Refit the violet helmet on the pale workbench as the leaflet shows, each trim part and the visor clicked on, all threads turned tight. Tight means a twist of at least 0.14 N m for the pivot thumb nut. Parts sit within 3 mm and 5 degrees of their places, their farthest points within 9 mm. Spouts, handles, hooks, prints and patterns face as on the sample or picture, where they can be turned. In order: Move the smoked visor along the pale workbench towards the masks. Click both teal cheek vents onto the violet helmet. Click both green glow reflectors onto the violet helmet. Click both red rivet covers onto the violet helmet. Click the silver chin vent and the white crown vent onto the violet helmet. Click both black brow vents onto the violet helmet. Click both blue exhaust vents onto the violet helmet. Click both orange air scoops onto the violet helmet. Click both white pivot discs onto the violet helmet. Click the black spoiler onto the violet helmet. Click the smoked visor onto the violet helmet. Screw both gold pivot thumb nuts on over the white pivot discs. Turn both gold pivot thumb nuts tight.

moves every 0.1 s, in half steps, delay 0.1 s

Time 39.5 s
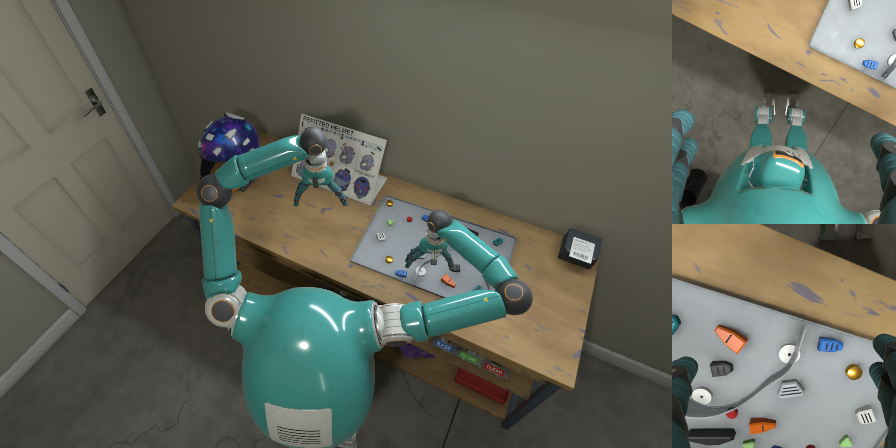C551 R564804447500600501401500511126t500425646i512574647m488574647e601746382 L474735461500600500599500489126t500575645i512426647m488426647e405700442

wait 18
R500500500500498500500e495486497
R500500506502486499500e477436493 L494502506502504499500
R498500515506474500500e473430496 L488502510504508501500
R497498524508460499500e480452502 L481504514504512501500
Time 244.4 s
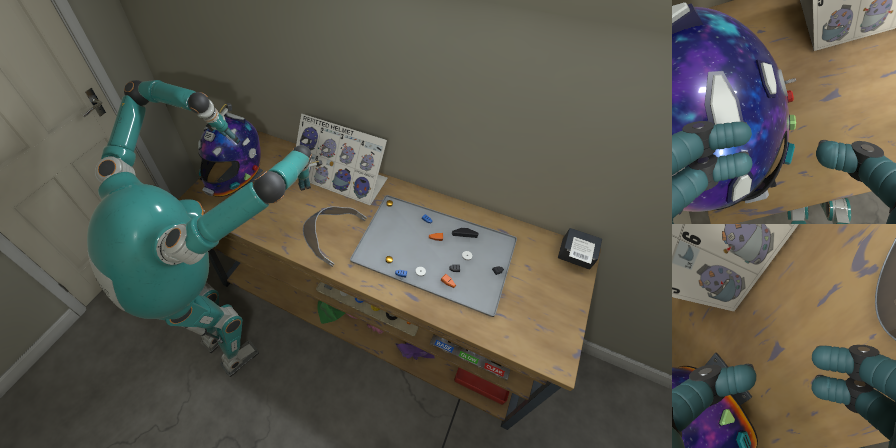C551 R448801552488590542530544415037t500473630i512526631m488526631e437718461 L380766578523593530568507427042t500530629i512471631m488471630e299720591

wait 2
B500499500
B501497500
B502495500
R502500499 B502493500
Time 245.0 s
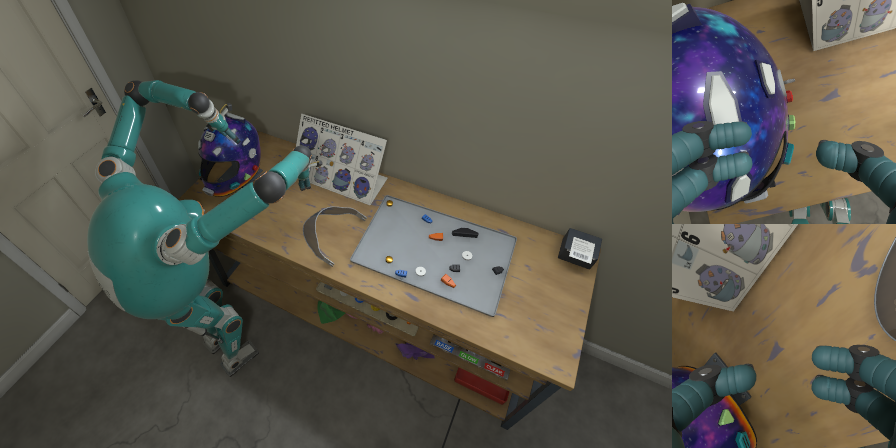C551 R448801552488590542530544415037t500473630i512526631m488526631e438718461 L380766578523593530568507427042t500530629i512471631m488471630e299720591

B502491500
B503489500
B503487500
B504486500
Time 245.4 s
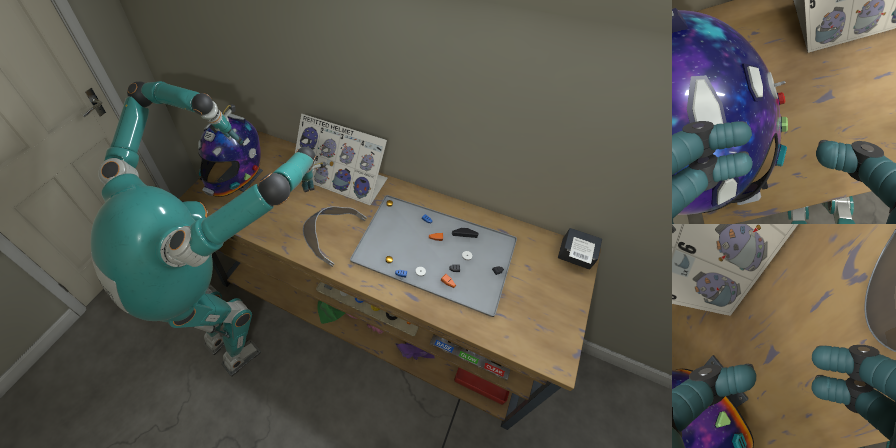C551 R451801550488590542530544415037t500473630i512526631m488526631e441718459 L383766576523593530568507427042t500530629i512471631m488471630e303720589

B505484500
B505482500
B505480500
B506479500
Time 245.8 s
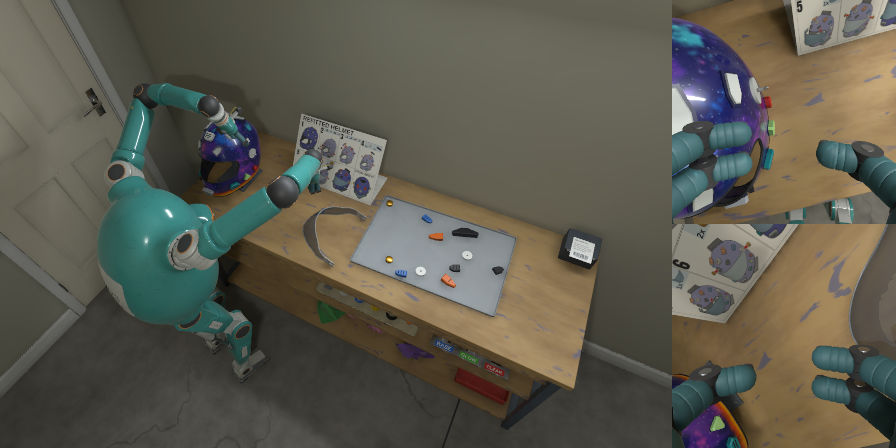C551 R458801547488590542530544415037t500473630i512526631m488526631e448718456 L390767572523593530568507427042t500530629i512471631m488471630e309720586

B506477500
B507475501
B507474501
B507472500
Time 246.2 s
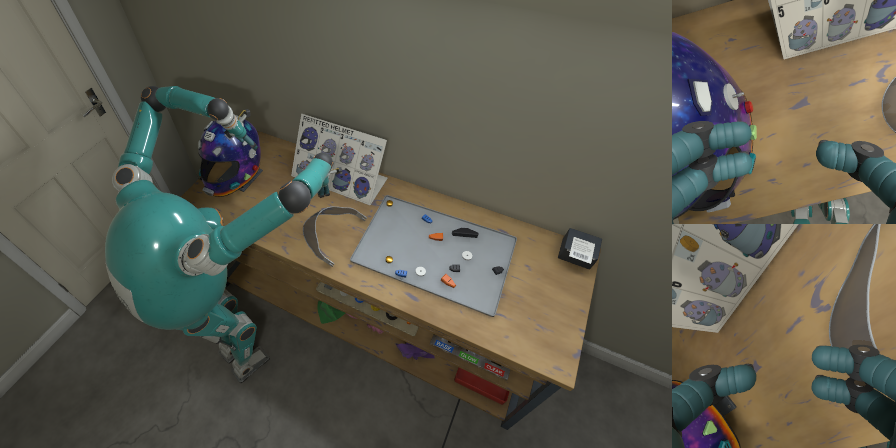C551 R468801541488590542530544415037t500473630i512526631m488526631e457718451 L400766567522593530568507427042t500530629i512471631m488471630e318720581

B508471500
B508470500
B509469500
B509467500
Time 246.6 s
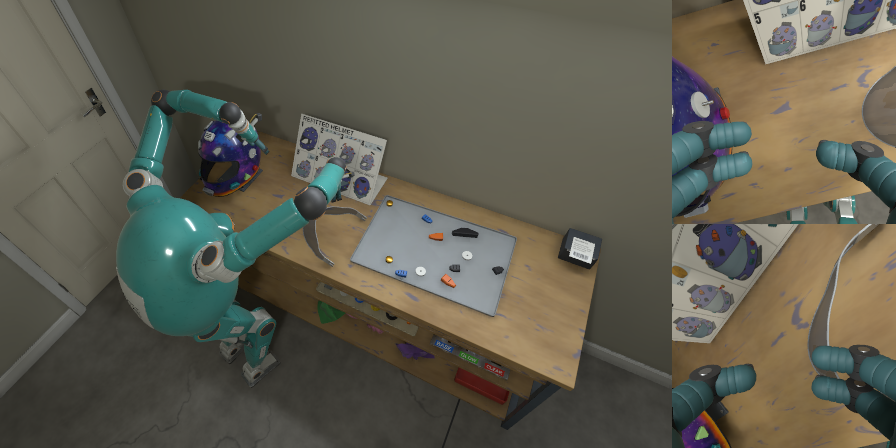C551 R480801534488590542530544415037t500473630i512526631m488526631e468718444 L412766560522593530568507427042t500530629i512471631m488471630e329720574

B509466500
B509465500
B510464501
B510463501
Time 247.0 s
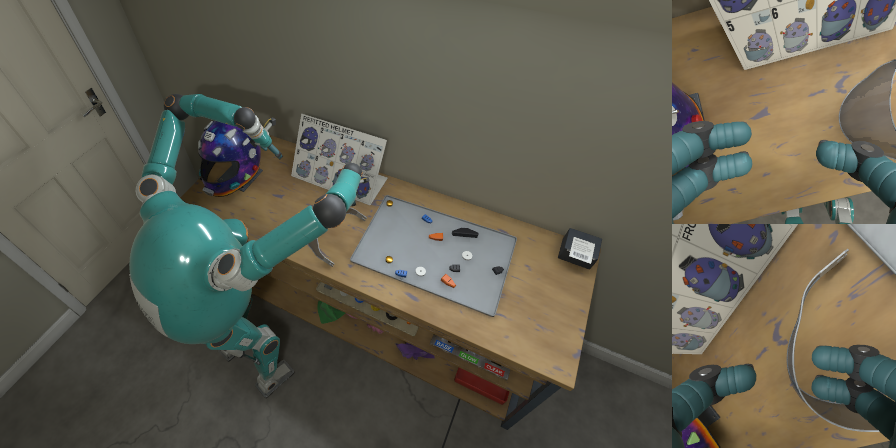C551 R494801527488590542530544415037t500473630i512526631m488526631e482718437 L426766552522593531568507427042t500530629i512471631m488471630e343720567

B510463500
B511462500
B511461500
B511460500
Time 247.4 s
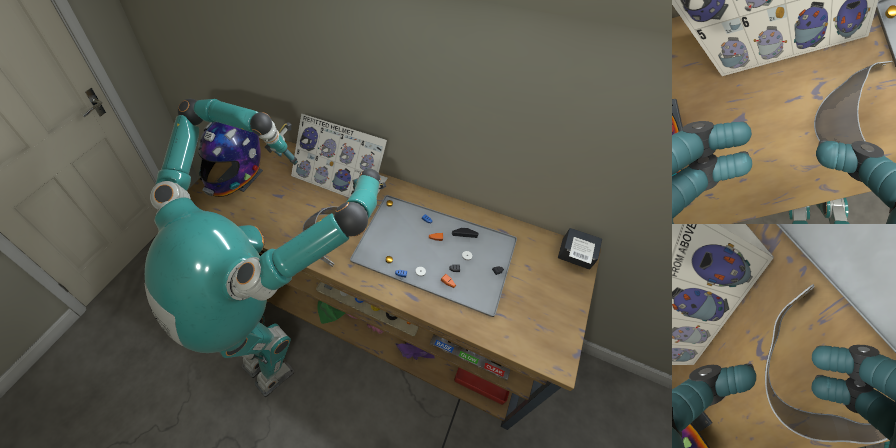C551 R508800519488590542530544415037t500473630i512526631m488526631e497718429 L440766544522593531568507427042t500530629i512471631m488471630e358720558

B511460500
B511460501
B511460501
B511460500
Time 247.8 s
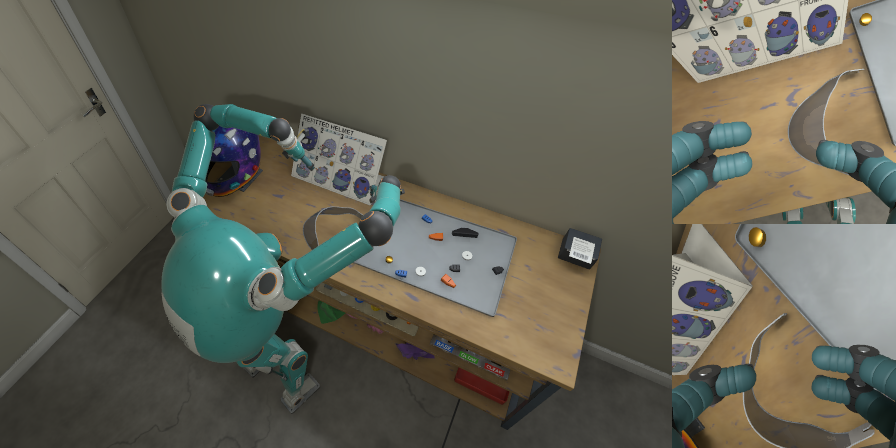C551 R525801510487590542530544415037t500473630i512526631m488526631e513718420 L457766535522593531568508427042t500530629i512471631m488471630e373720550

B511460500
B511459500
B511460500
B510460500
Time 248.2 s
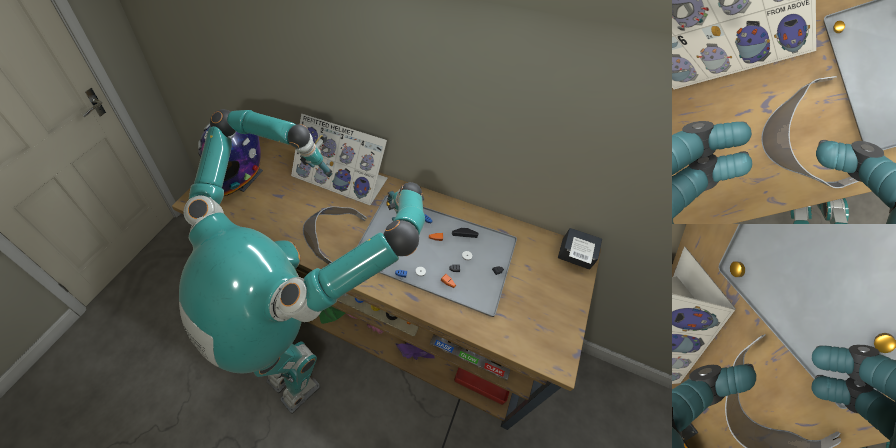C551 R541801501487590542530544415037t500473630i512526631m488526631e529718411 L473766527522593531568507427042t500530629i512471631m488471630e390720541

B510461501
B511461501
B511461500
B510462500
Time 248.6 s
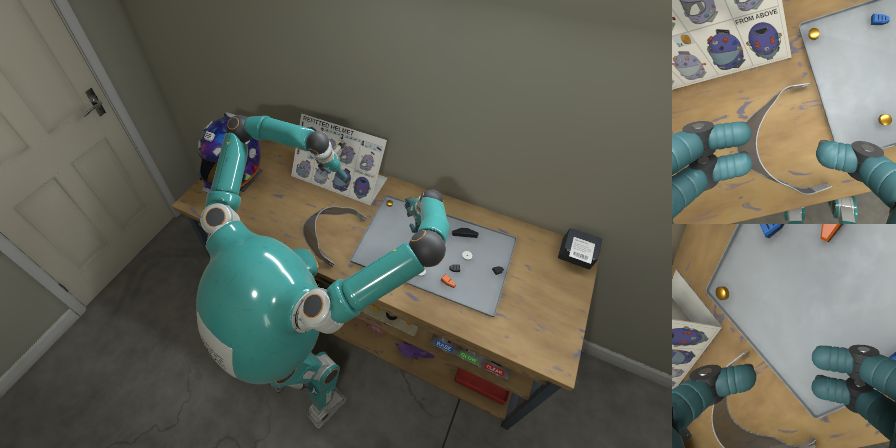C551 R556800493487590542530544415037t500473630i512526631m488526631e545718403 L488766518522593531568507427042t500530629i512471631m488471630e405720532

B510463500
B510463500
B510464500
B509465500
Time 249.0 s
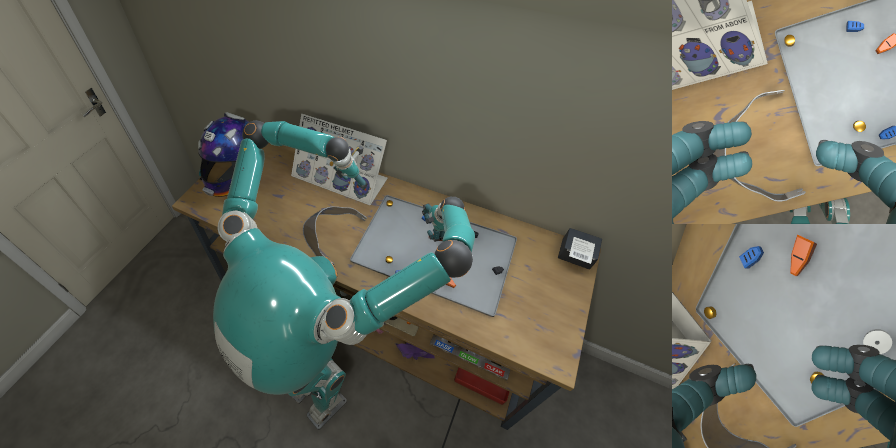C551 R569800485487590542530544415037t500473630i512526631m488526631e560718395 L501766511522593531568508427042t500530629i512471631m488471630e420720524

B509467500
B509468501
B509469501
B508470500
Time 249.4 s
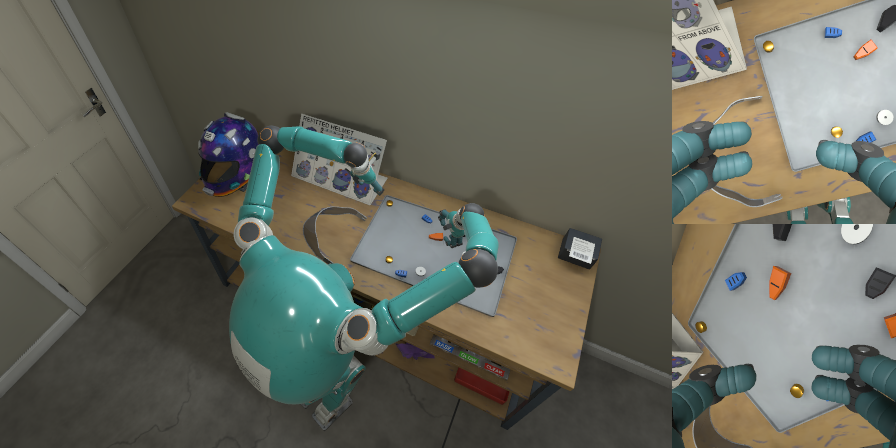C551 R584801477487590542530544415037t500473630i512526631m488526631e573718387 L516766503522593531569508428042t500530629i512471631m488471630e434720516

B508471500
B507473500
B507474500
B507476500
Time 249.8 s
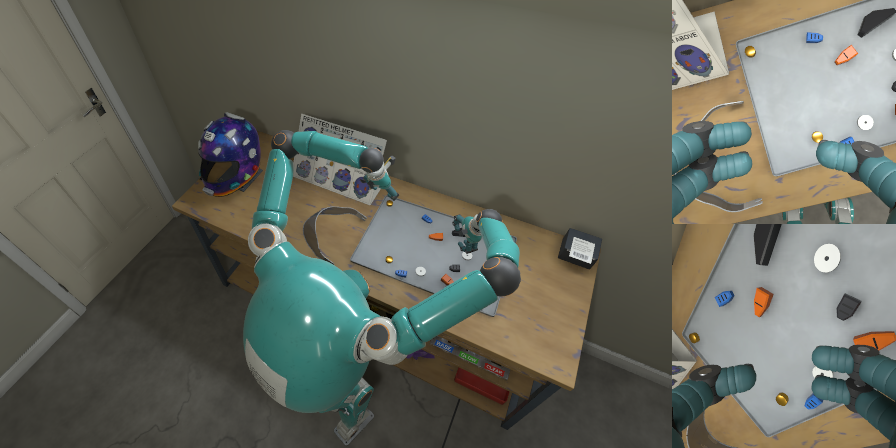C551 R596801471487590542530544415037t500473630i512526631m488526631e585718381 L528766496522593531568508428042t500530629i512471631m488471630e445720510

B506478500
B505479500
B505480500
B505483501
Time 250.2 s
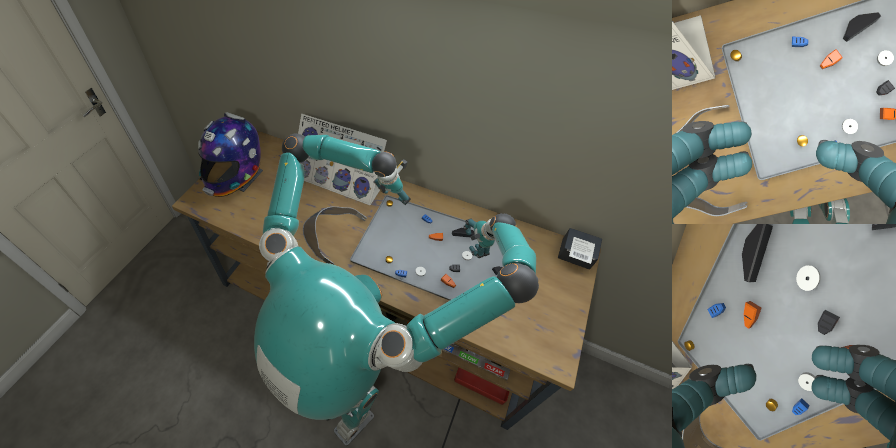C551 R605801466487590542530544415037t500473630i512526631m488526631e594718376 L536767492522593531569508428042t500530629i512471631m488471630e454720505

B505485500
B504486500
B503488500
B502490500
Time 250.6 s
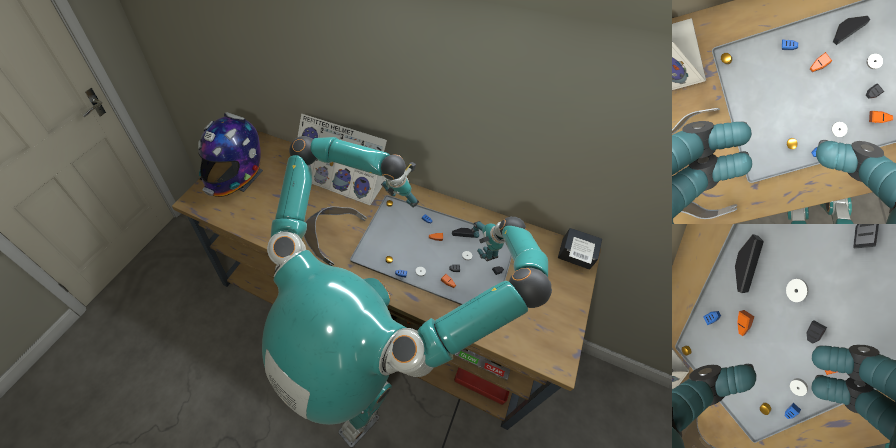C551 R611801463487590542530544415037t500473630i512526631m488526631e600718373 L542767489522593531569508428042t500530629i512471631m488471630e461720502

B502492500
B502494500
B501496500
B501497500
